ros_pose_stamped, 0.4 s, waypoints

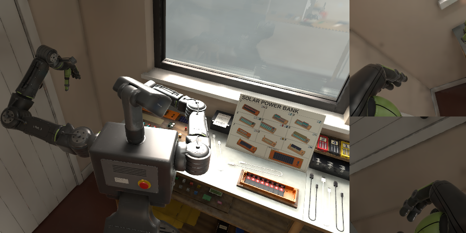R 571 226 146, 44 23 -86, 0 97 26, 22, tips 15 28 124, 24 65 125, 6 65 126, -10 40 66, -22 39 60. L 401 446 336, 0 0 -100, -100 0 0, 96, tips 15 12 123, 21 -106 124, 4 -106 125, -13 -107 122, -28 -104 102. Base. Camera -607 -230 1006, 78 12 -62, 17 -98 3
right_pose: {position: {x: 0.5705, y: 0.2259, z: 0.1463}, orientation: {x: 0.030, y: 0.965, z: 0.128, w: 0.226}}
right_gripper: {position: 0.0222}
right_thumb: {thumb_x: 0.0151, thumb_y: 0.0282, thumb_z: 0.1243}
right_index: {index_x: 0.0237, index_y: 0.0654, index_z: 0.1253}
right_middle: {middle_x: 0.0064, middle_y: 0.0653, middle_z: 0.1255}
right_ring: {ring_x: -0.0097, ring_y: 0.0404, ring_z: 0.0659}
right_little: {little_x: -0.0216, little_y: 0.0392, little_z: 0.0597}
left_pose: {position: {x: 0.4014, y: 0.4465, z: 0.3364}, orientation: {x: 0.707, y: -0.707, z: -0.001, w: 0.001}}
left_gripper: {position: 0.0960}
left_thumb: {thumb_x: 0.0151, thumb_y: 0.0120, thumb_z: 0.1231}
left_index: {index_x: 0.0211, index_y: -0.1056, index_z: 0.1242}
left_middle: {middle_x: 0.0040, middle_y: -0.1062, middle_z: 0.1253}
left_ring: {ring_x: -0.0125, ring_y: -0.1069, ring_z: 0.1215}
left_little: {little_x: -0.0281, little_y: -0.1044, little_z: 0.1022}
base: {forward: 0.0000, left: 0.0000, turn_left: 0.000}

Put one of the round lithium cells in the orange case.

right_pose: {position: {x: 0.5307, y: 0.2105, z: 0.1366}, orientation: {x: 0.123, y: 0.989, z: 0.079, w: 0.004}}
right_gripper: {position: 0.0223}
right_thumb: {thumb_x: 0.0151, thumb_y: 0.0280, thumb_z: 0.1243}
right_index: {index_x: 0.0238, index_y: 0.0656, index_z: 0.1257}
right_middle: {middle_x: 0.0064, middle_y: 0.0658, middle_z: 0.1255}
right_ring: {ring_x: -0.0098, ring_y: 0.0407, ring_z: 0.0660}
right_little: {little_x: -0.0214, little_y: 0.0393, little_z: 0.0597}
left_pose: {position: {x: 0.4016, y: 0.4466, z: 0.3367}, orientation: {x: 0.707, y: -0.707, z: 0.000, w: 0.000}}
base: {forward: 0.0002, left: 0.0000, turn_left: 0.000}
